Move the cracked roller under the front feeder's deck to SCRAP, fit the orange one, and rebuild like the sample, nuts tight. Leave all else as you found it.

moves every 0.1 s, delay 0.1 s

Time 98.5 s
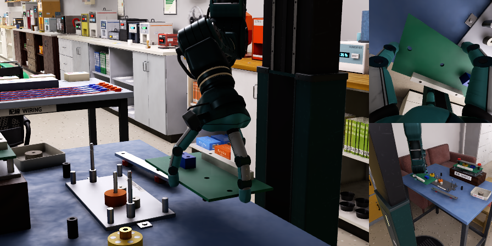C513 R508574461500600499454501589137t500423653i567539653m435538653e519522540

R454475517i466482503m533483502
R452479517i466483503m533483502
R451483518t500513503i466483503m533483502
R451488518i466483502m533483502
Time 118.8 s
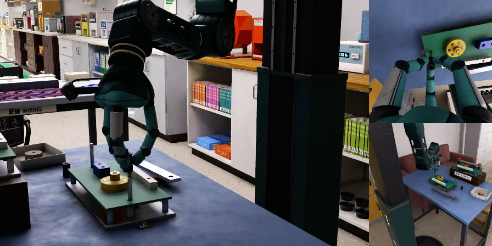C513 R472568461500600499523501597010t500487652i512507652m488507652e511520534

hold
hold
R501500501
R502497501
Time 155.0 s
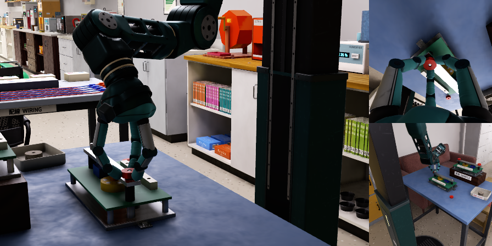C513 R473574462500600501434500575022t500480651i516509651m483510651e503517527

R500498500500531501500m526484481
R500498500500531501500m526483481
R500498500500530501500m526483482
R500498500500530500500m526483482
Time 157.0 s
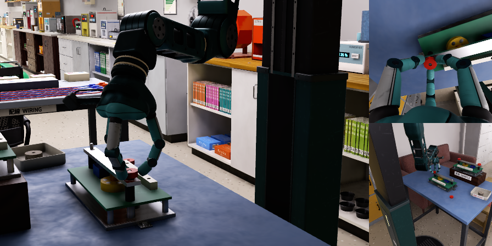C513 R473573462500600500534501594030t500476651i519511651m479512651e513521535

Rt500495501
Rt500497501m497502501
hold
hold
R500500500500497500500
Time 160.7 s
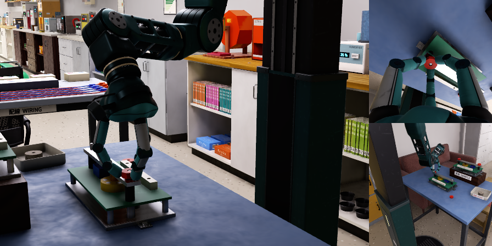C513 R473573462500600500447500585022t500480651i517510651m484509651e504517528

R499499500500515500500
R500500500500499500500
hold
Ri473483481
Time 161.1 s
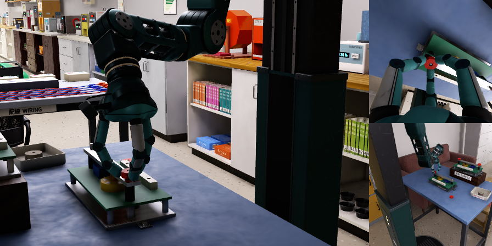C513 R473573462500600500455500589022t500481651i517510651m483510651e506518530

hold
Ri473483481
Rt500519491i477485485m523487486
Rt500508497i490493495m510494495
R499499501t500499500i500500501m500500501
Ri501500500m499500500
Rt500499499i501501499m499501499
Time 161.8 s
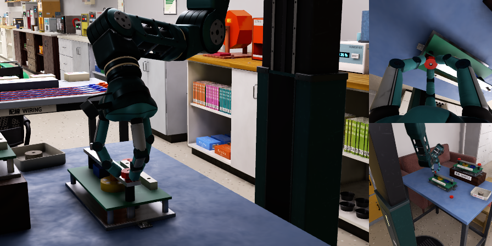C513 R473573462500600500455500589025t500479652i518511652m482510652e505518530

Rt500499499i502501499m499501499
Rt500498499i503501499m498501499
R500500500t500498500i502501500m498501500
hold
Ri501501501m498501501
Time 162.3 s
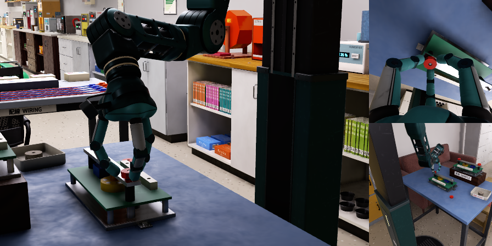C513 R473573462500600500455500589031t500476651i521512651m480512651e505518530

Rt500498501i502501501m497502501
Rt500497501i502501501
Ri502501501
hold
Rm499501501
hold
R500501500
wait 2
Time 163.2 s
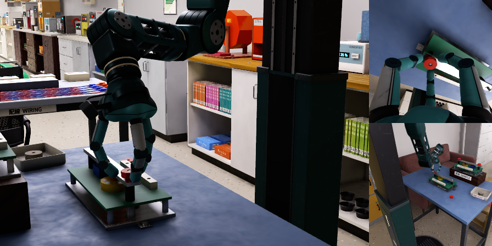C513 R473573462501600500455500589038t500473652i523513652m476514653e505518530

hold
R500489500
R500479502t500497500i503501500m498501499
R499477511500502500500
R497483524500504500500m499501500
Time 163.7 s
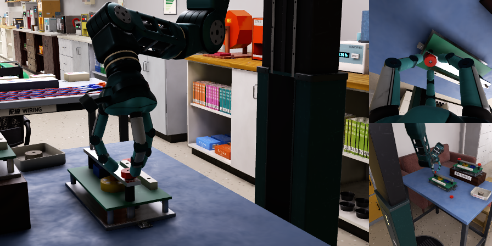C513 R473568463500600500455500589040t500471652i524514652m475514652e506518531

R495491539500506500500
R494498550500507500500
R494505555500508500500
R493509555501508500500
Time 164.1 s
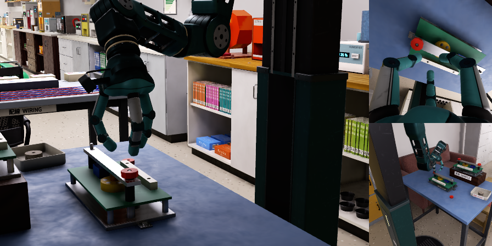C513 R471565479500600500463501593043t500470652i526515652m474515653e512522543

R493511554501507500500
R493512554501507500500
R493514554501507500500
R493515554501508500500
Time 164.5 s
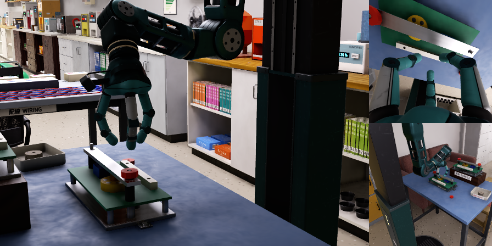C513 R469569499501600499472501596043t500470652i526515652m474515653e518523550

R494515553501508500500
R493516553500508501500
R493517553501507501500
R493518552501507500500
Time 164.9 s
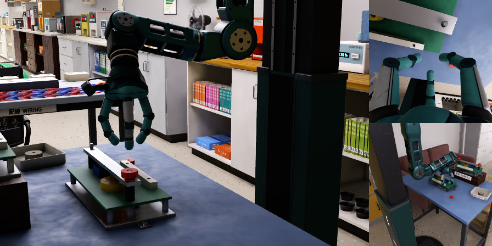C513 R465576524500600499485501599043t500470652i526515652m474515653e528523554

R494518547501507500500
R494518541501506500500
R496515527501504500500
R498511514
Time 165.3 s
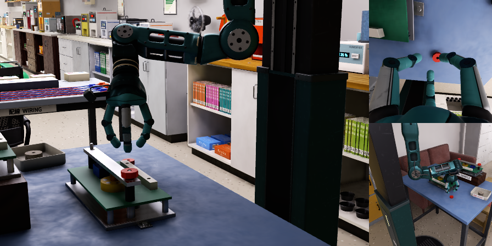C513 R463582540500600499493501600043t500470652i526515652m474515653e528523553

R499507504
hold
hold
hold
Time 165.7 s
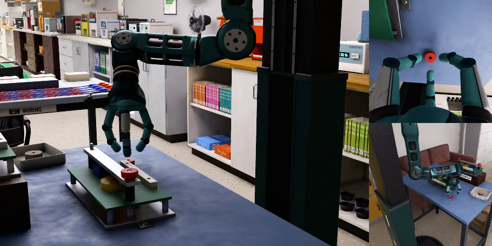C513 R463585544500600499494501600043t500470652i526515652m474515653e527523553

R500508500
R500516500t500502500i498499500m503499500
R500518500501500500500t500508500i493496500m507496500
R500514500t500511500i490494500m511494500
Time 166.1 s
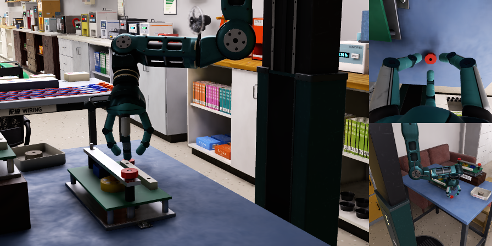C513 R463589544500600500494500600041t500471652i525514652m476514653e526523553

R500509500i493496500m507496500
Rt500503499i495497498m506497498
Rt500506497i491495496m509495495
Rt500509495i487492493m514492492
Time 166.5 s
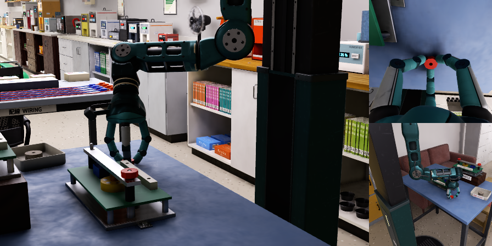C513 R463592544500600501494499600025t500479652i519511652m482510653e526523553

hold
Rm512493494
R500498500t500508497
R499489498500498500500
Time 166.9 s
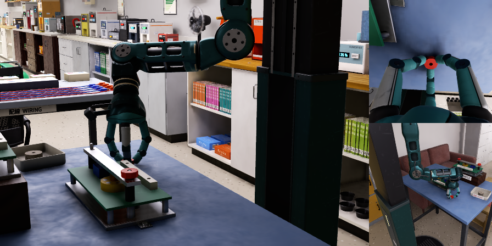C513 R463593544500600501494499600023t500480651i518510652m483510652e526523553

R497477494500496500500
R492467484500493500500
R488463473500491500500
R484465464500489500500
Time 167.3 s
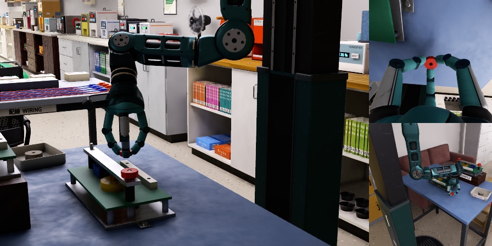C513 R461584541500600501489499599023t500480651i518510652m483510652e525523554

R482469459500489500500
R481473456499489500500
R481476456499489500500
R482482459499490499500
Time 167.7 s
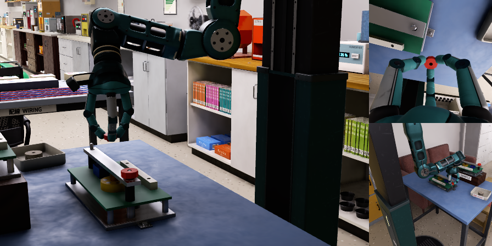C513 R455571525499600501474499597023t500480651i518510652m483510652e515523552

R484487464500491499500
R490496477
R496503489499497500500
R499505497
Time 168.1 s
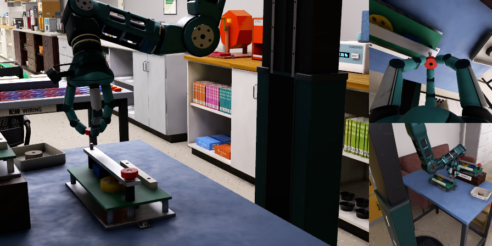C513 R448566511500600501462499593023t500480651i518510652m483510652e503521547

R500502500
hold
hold
R500503500
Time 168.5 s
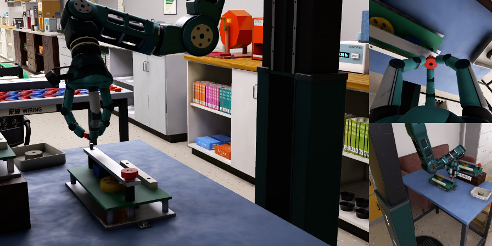C513 R448567510500600500461500592023t500480651i518510652m483510652e503521547

R500506500500501501500
R500508500
R500508500
R500507500
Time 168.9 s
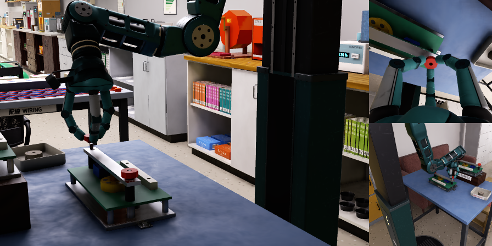C513 R448569510500600500462500593023t500480651i518510652m483510652e504521547

R500507501
R500505500
R500502500
hold
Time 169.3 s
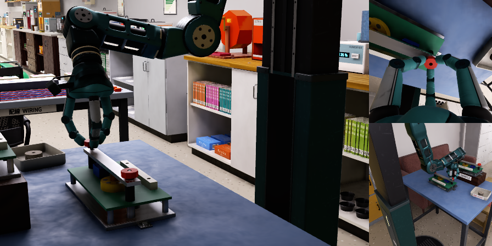C513 R448572510499600500462500593023t500480651i518510652m483510652e504521547

hold
R500501501t500504498i494496497m506497497
Rt500501500i499500500m501500500
R499501503t500499500i501500500m499500500
R497501506t500498500i501501500m499501500
R495501512t500498500i502501500m498501500
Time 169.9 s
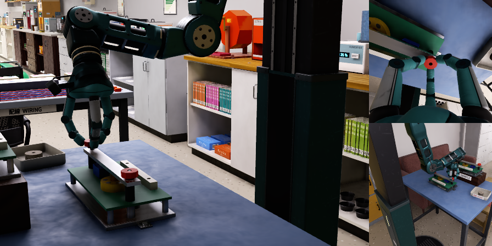C513 R448572511499600500462500593027t500477652i519511652m482510652e504521547

R492501515t500499499i503501500m497502500
R485501513t500495499i508504500m491505500
R478502510501500500500t500494498i511506500m488507500
R478502514t500497498
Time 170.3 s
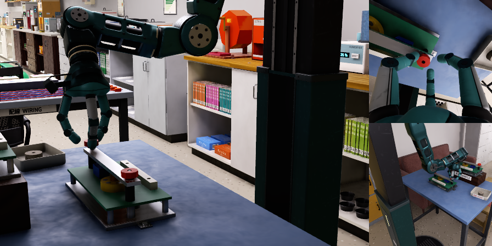C513 R445572514499600499462500592044t500462654i524514652m477513652e502520548

R486502519t500501498
R501501521
R514500519t500505499
R526501511t500504499
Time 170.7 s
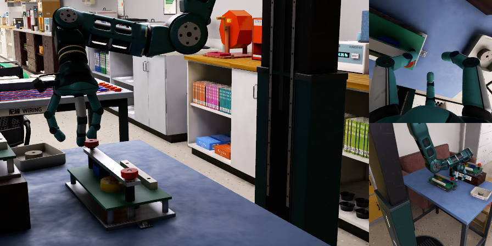C513 R440572521499600500463500593054t500465651i531518652m469518652e500520549

R531501501t500499501
R525500489t500495502
R514501481t500492503
R497501480t500493503
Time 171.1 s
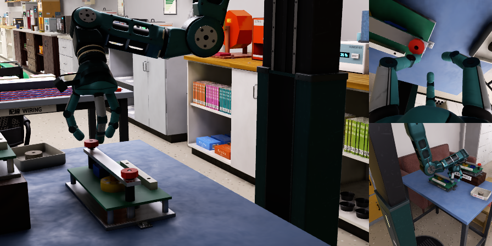C513 R450572519499600500462500593054t500466651i531518652m469518652e507522550

R485501484t500494502
R477500491
R476500499
R480500509t500502500
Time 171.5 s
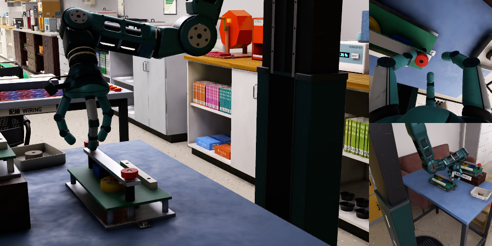C513 R444572514500600500462500592059t500458653i531518652m469518652e502520548

R488500517t500504499
R501500520t500506499
R513501519t500507499
R525501512t500506499
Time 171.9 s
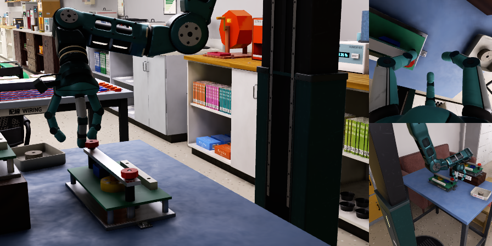C513 R439572521498600500463499593055t500463653i531518652m469518652e499520549

R533501503t500502499
R527500491t500495501
R516501482t500492502
R498501480t500492502
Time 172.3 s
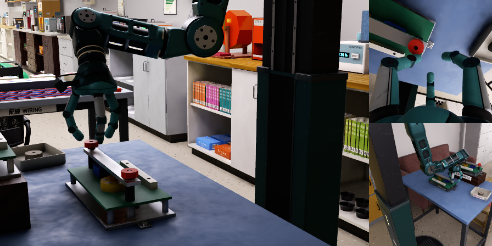C513 R450572520499600500462500593053t500468651i531518652m469518652e507522550

R485502483t500493502
R476501491t500495501
R475500499
R480500509t500502500
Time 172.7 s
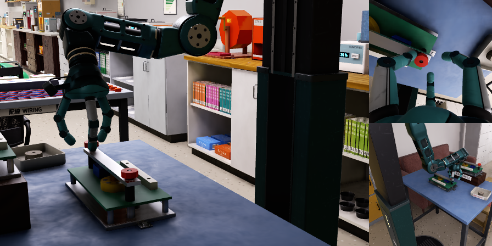C513 R444573514500600500462500592059t500458653i531518652m469518652e502520548

R489500517t500504499
R502500520t500505499
R514500519t500507499
R526501512t500507499
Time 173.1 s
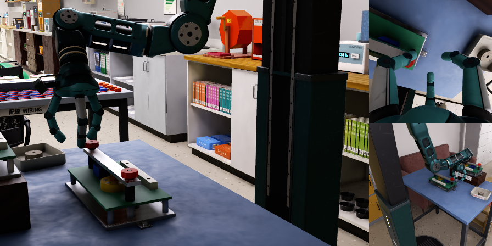C513 R439572521498600500463499593055t500464652i531518652m469518652e499520549

R533501503
R526501490t500495501
R515501482t500493502
R498501480t500492502
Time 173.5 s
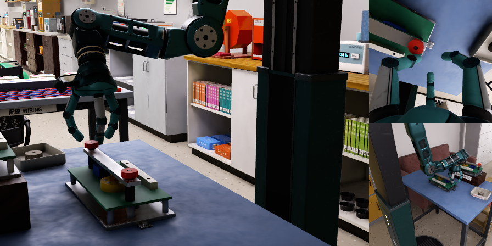C513 R449573521499600500462500593052t500469651i531518652m469518652e506522550

R486501483t500493501
R478501491t500495501
R479501499
R486500503t500502500
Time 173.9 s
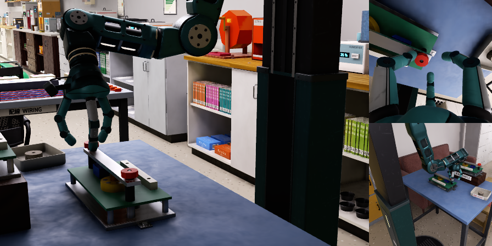C513 R444573515500600500462500592059t500458653i531518652m469518652e502521548

Rt500505499
Rt500506499
Rt500507499
R500500502t500508499
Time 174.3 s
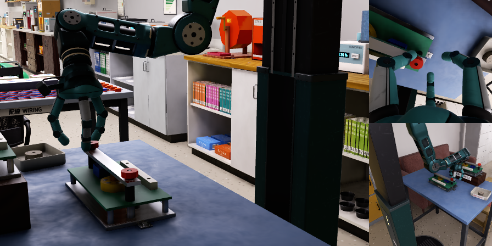C513 R442573515499600500462500593059t500458653i531518652m469518652e499520547

R495500509t500508498
R492500517t500508498
R500501521t500509498
R513501521
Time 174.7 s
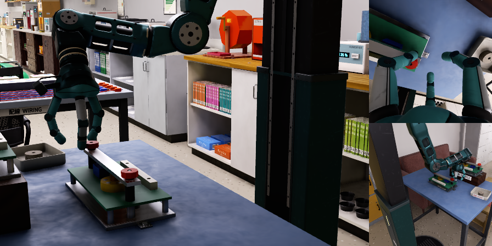C513 R439573519499600500463499593054t500465652i531518652m469518652e498519549

R523500513
R525499504t500499500
R517500499t500497501
Rt500495501
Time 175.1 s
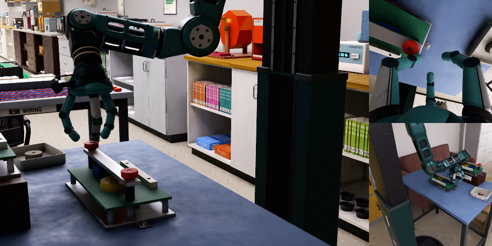C513 R448573523499600500462500593052t500469651i531518652m469518652e506521550

Rt500496501
Rt500496501
R499500500
R500500497t500496501
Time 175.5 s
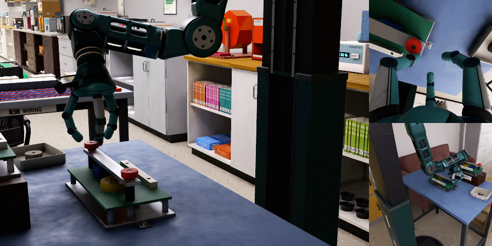C513 R448573523500600500462500592054t500466652i531518652m469518652e506521550

R502501494t500496501
R502501493
R502500493t500494501
R500500493
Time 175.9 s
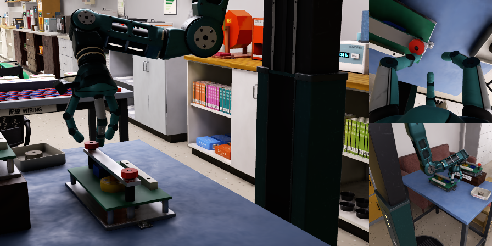C513 R449573521500600500462500592054t500466652i531518652m469518652e506522550

R499500492t500494501
R498500492
R496500492
R495500492t500498501
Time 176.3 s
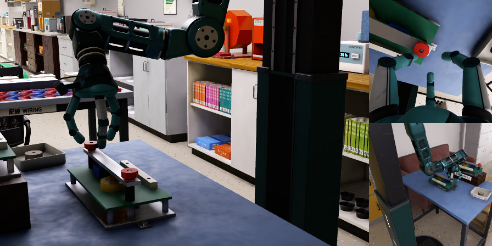C513 R449573518500600500461500592058t500460653i531518652m469518652e506522549

R495500493
R496500494t500502500
R496500496t500503500
R495500497t500504499
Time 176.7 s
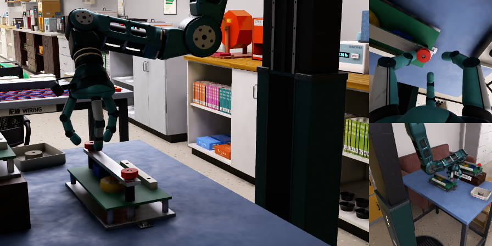C513 R448573516500600500462500592058t500460653i531518652m469518652e505521549

R494500497
R493500497t500504499
R492500498t500505499
R492500500t500505499
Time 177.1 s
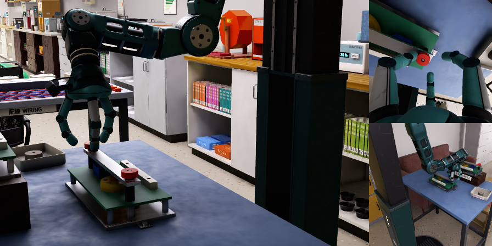C513 R446573514500600500462500592057t500460653i531518652m469518652e502521548

R493500502t500506499
R493500503t500507499
R493500504
R493500505t500508498
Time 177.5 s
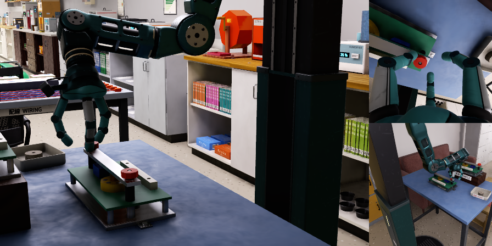C513 R444573514500600500462500592058t500460653i531518652m469518652e501520548

R494500506t500509498
R494500507t500510498
R500500501500500500500
R503500500t500510497
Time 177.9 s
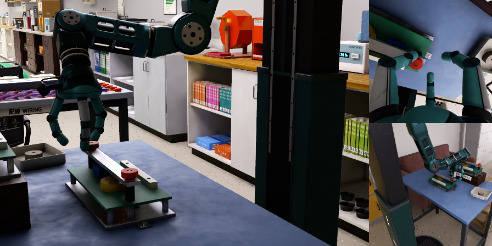C513 R441573515499600500462500593056t500462653i531518652m469518652e499520547

Rt500509497
hold
hold
hold
R501500503
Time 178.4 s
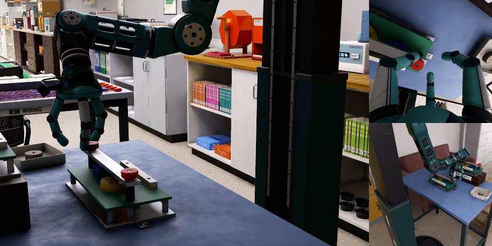C513 R442573514499600500462500593054t500465652i531518652m469518652e499520547

R497500497
R495499490501500498500t500506499
R509499489
R526499492t500496501
